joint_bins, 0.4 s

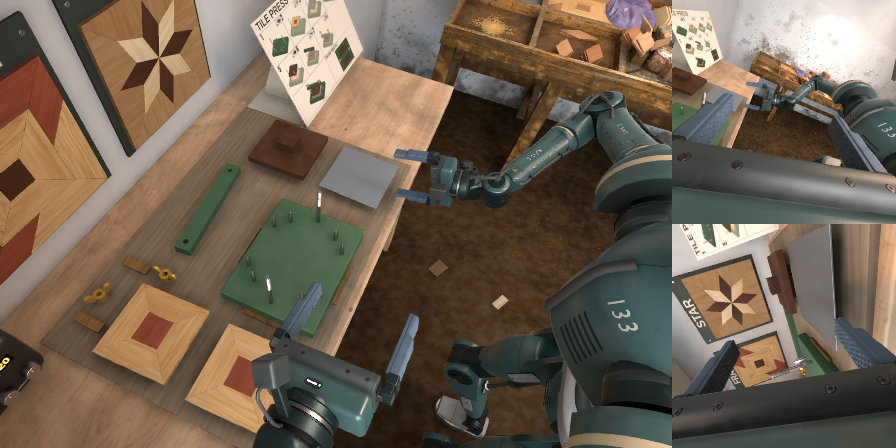R joints 33 74 -69 132 -27 -56 10, 476 -275 105, 97 3 -23, -23 3 -97, 110. L joints 46 43 -2 100 -49 87 -25, 414 202 386, -4 -99 -10, -97 2 22, 110. Torso joints 427. Base. Camera 381 409 848, 19 -54 -82, -91 -41 6

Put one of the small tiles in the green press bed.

130 128 119 126 127 117 129 255 127 128 128 128 128 128 127 255 129 128 128 128
